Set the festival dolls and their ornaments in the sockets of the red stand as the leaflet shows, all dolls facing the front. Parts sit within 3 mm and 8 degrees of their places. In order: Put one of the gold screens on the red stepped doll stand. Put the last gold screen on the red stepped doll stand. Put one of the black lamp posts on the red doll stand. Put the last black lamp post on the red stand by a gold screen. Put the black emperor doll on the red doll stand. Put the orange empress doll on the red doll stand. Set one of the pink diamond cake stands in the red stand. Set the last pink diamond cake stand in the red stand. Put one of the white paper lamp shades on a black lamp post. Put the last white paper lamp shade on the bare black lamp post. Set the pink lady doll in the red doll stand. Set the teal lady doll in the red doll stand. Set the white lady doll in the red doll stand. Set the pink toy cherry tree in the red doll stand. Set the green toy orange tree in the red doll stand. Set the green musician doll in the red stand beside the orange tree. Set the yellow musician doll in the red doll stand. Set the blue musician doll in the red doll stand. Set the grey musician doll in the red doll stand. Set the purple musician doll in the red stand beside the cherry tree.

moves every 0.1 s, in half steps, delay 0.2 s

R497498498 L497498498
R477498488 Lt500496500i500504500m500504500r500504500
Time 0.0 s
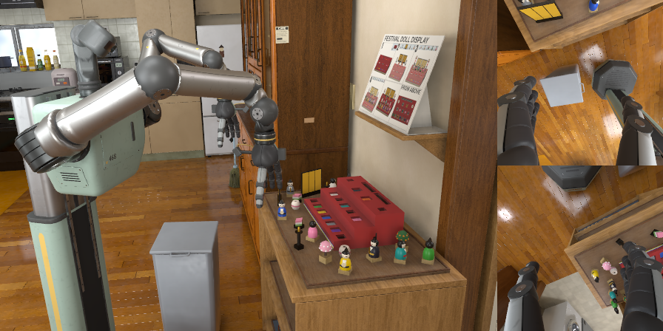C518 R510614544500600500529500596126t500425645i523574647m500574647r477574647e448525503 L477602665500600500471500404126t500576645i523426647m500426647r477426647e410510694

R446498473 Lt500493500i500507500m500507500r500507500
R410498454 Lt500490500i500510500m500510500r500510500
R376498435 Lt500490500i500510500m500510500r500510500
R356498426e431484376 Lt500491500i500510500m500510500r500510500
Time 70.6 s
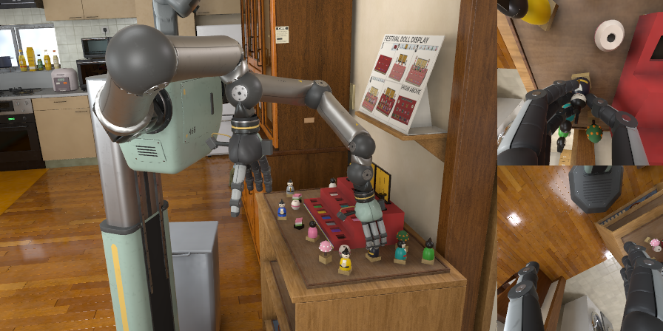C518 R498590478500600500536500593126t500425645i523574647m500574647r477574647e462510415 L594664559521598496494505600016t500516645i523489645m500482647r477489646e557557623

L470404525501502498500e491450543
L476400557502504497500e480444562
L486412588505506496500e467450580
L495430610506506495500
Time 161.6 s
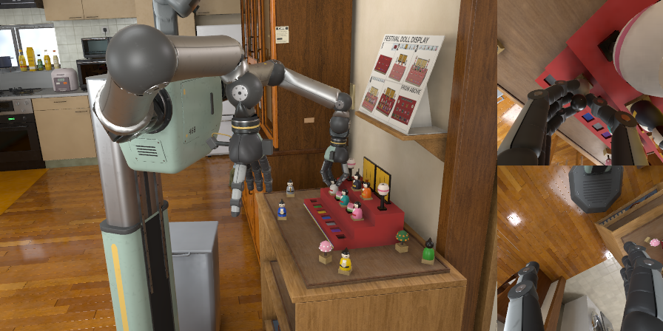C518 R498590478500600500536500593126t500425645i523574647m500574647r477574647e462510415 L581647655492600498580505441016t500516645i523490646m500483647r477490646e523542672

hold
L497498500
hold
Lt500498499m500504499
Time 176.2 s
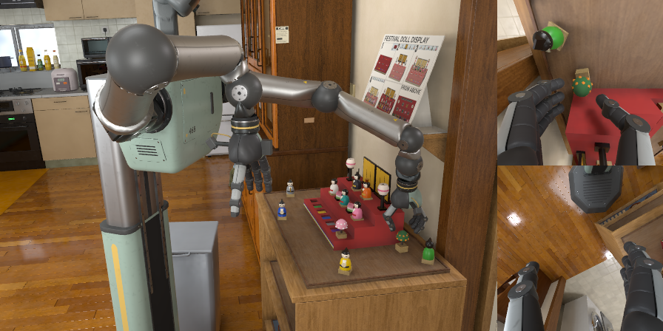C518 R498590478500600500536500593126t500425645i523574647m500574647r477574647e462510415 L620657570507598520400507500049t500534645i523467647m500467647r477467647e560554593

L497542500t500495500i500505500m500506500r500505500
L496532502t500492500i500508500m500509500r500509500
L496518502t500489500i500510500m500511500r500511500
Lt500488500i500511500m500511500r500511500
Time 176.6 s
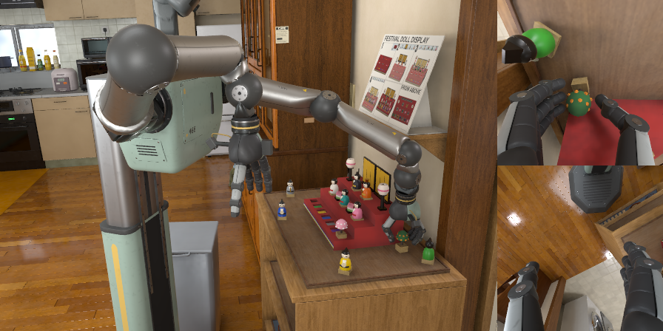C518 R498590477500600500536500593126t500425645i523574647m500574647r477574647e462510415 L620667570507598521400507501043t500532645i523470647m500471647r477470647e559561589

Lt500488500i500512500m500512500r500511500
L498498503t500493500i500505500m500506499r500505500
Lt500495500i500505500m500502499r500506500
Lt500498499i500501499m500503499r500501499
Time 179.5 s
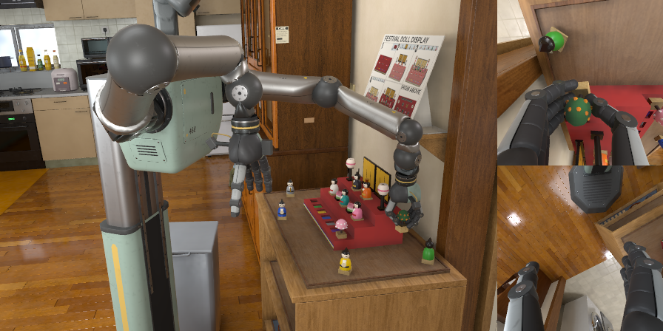C518 R498590478500600500536500593126t500425645i523574647m500574647r477574647e462510415 L618648568508598521400508502014t500516645i523488646m500485647r477487646e561549597

L416444538500524500500e485428585
L409456558500534503500e475434596
L404472574502542504500e468460605
L411484582500546503500e460482610
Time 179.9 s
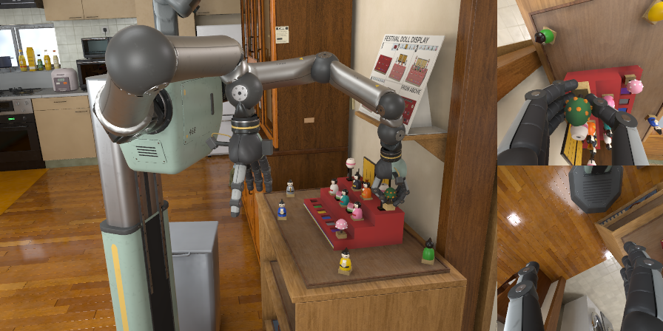C518 R498590477500600500536500593126t500425645i523574647m500574647r477574647e462510415 L605631572511597520401508513014t500516645i523488646m500485647r477487646e560531613

L418494586502548501500
L421500589504548501500
L426506589504548501500
L429512592504548501500
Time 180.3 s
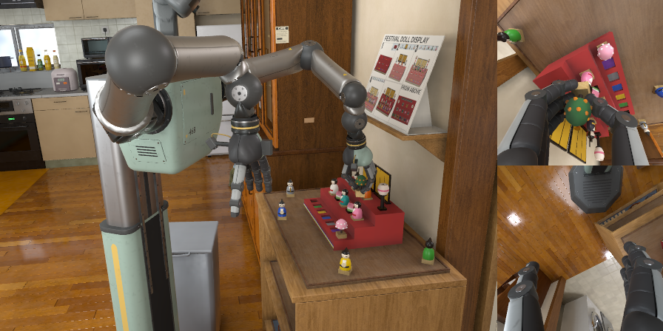C518 R498590478500600500536500593126t500425645i523574647m500574647r477574647e462510415 L587627589517597516411508546014t500516645i523488646m500485647r477487646e550525639

L432514594506550499500
L438518593508550499500
L439524591510548497500
L443526592508550496500e353578584
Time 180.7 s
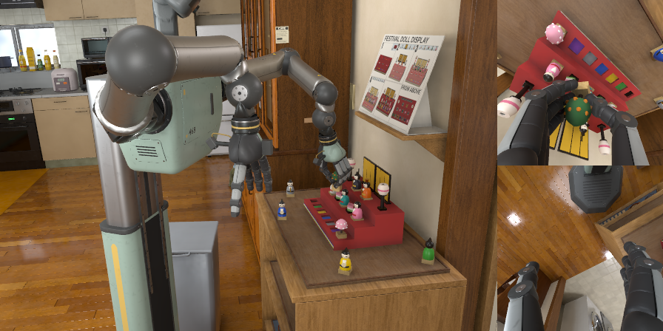C518 R498590478500600500536500593126t500425645i523574647m500574647r477574647e462510415 L572629610523596512435506576014t500516645i523488646m500485647r477487646e532533664

L448530596510550497500e336558569
L453534602512548494500e334524545
L462536601513548492500e344506525
L470540599515548493500e360504512
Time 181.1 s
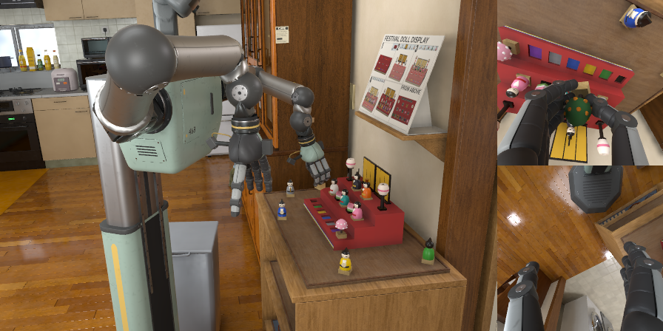C518 R498590478500600500536500593126t500425645i523574647m500574647r477574647e462510415 L560635631529595509467501594014t500516645i523488646m500485647r477487646e500549683

L486548588512544494500e398506501
L502554583511538495500e440508498
L519552563510528497500e488510499
L530546537505518496500
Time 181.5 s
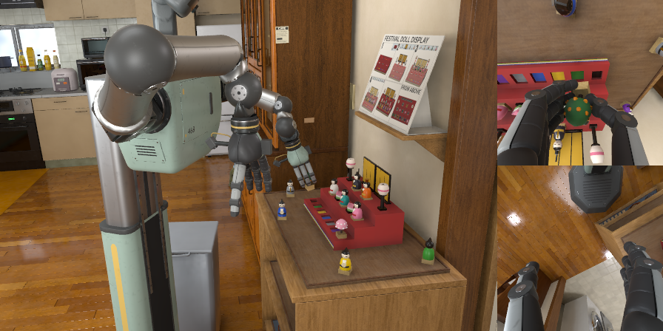C518 R498590478500600500536500593126t500425645i523574647m500574647r477574647e462510415 L554645652536593506501493600014t500516645i523488646m500485647r477487646e470550687

L527538517
L512528504501502498500
L501514498
hold
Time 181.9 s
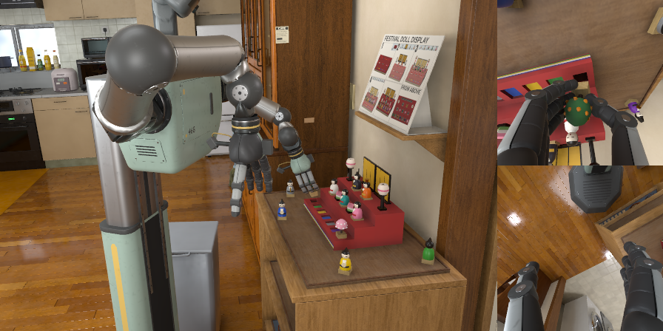C518 R499590478500600500536500593126t500425645i523574647m500574647r477574647e462510415 L560656662539592505515489598014t500516645i523488646m500485647r477487646e472551687

L496498499
hold
hold
hold
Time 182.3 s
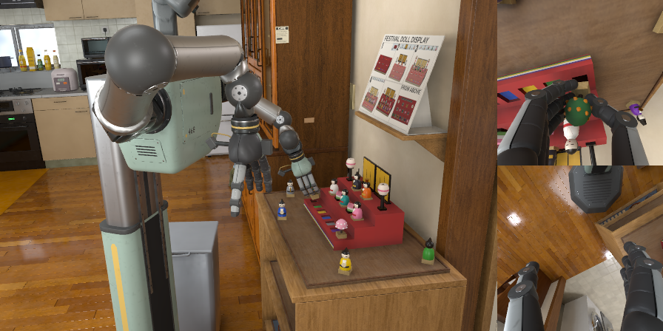C518 R498590478500600500536500593126t500425645i523574647m500574647r477574647e462510415 L560658662539592505515488598014t500516645i523488646m500485647r477487646e473552687

hold
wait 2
L500498497
L501498496
hold
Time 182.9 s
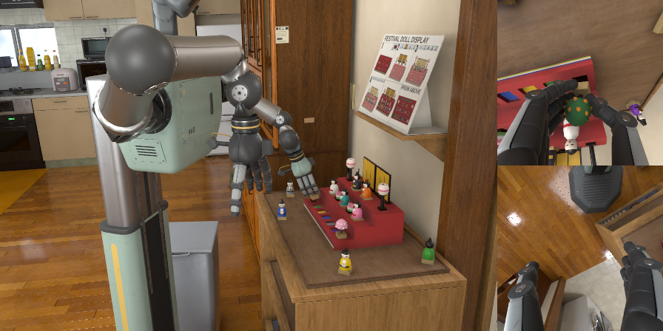C518 R498590478500600500536500593126t500425645i523574647m500574647r477574647e462510415 L560658662539592505515488598014t500516645i523488646m500485647r477487646e473552687

L498498496
hold
hold
L497498500
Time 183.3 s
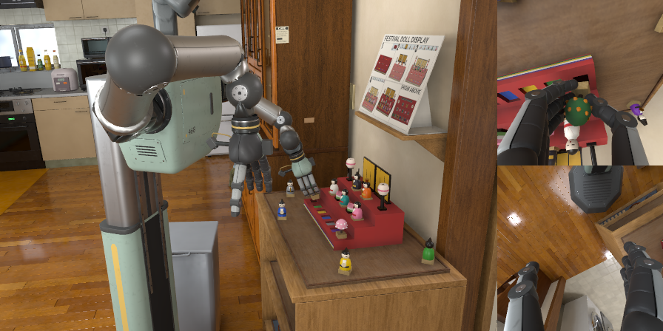C518 R498590478500600500536500593126t500425645i523574647m500574647r477574647e462510415 L561658662539592505515488598014t500516645i523488646m500485647r477487646e474552687

L496502502
L495506504501500498500
L496508502
L497508500
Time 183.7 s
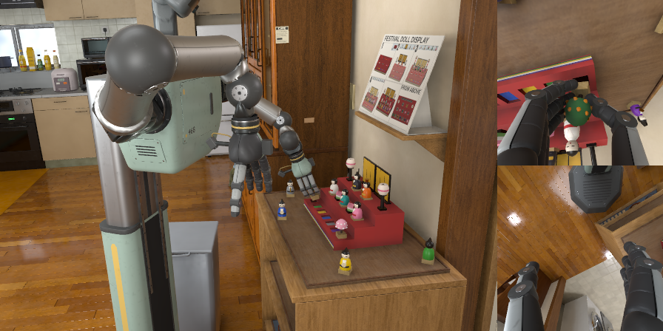C518 R498590478500600500536500593126t500425645i523574647m500574647r477574647e462510415 L560659662539592505515488598014t500516645i523488646m500485647r477487646e474552687

L497508500e513496499
L497504498e513486502
L493500493e512488501
L493496493e507490500
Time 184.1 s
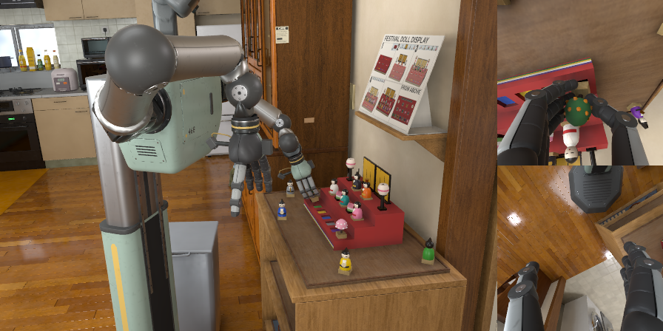C518 R498590478500600500536500593126t500425645i523574647m500574647r477574647e462510415 L560661662540592505515488598014t500516645i523488646m500485647r477487646e475551687

L494498495499500502500e512488501
L498500499491500506500e520486500
L503504502483502513500
L505506506479500515500
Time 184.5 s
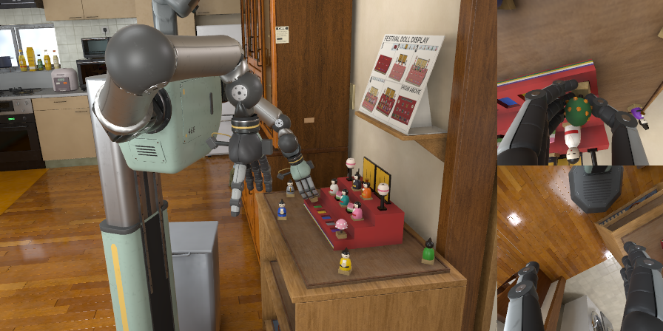C518 R498590478500600500536500593126t500425645i523574647m500574647r477574647e462510415 L559661662539592505515489598013t500517645i523488646m500485647r477487646e477548687

L504506508479500515500
L505504506482500514500
L504502505485500511500
L502502504489500509500t500495498m500504499
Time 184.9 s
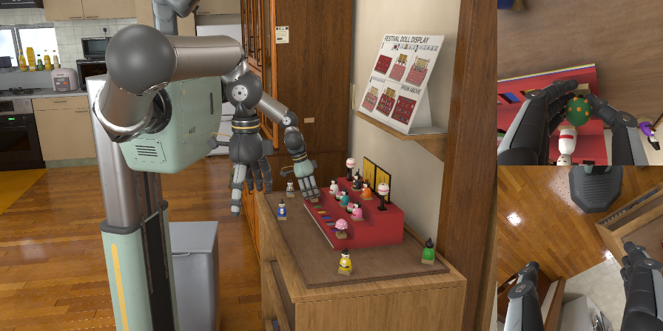C518 R498590478500600500536500593126t500425645i523574647m500574647r477574647e462510415 L560662663530595492516503599013t500517645i523488646m500485647r477487646e482547687

hold
hold
hold
Lt500496499m500503500
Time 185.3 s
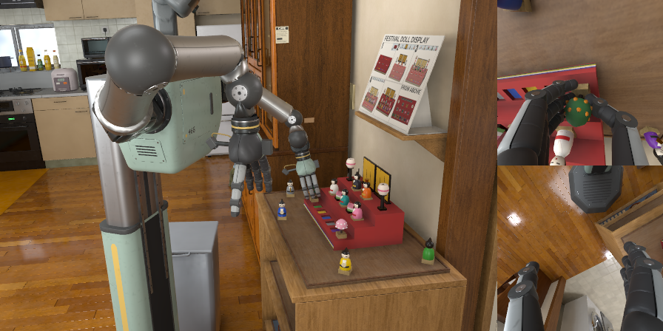C518 R498590478500600500536500593126t500425645i523574647m500574647r477574647e462510415 L561663664523596484515512598013t500516644i523488646m500485647r477487646e486547686

L497498500t500499500m500501500r500501500
Lt500501500m500499500r500499500
Li500499500
Lt500501500i500498500m500499500r500499500
Lt500501500m500499500r500499500
Lt500503500i500497500m500497500r500497500
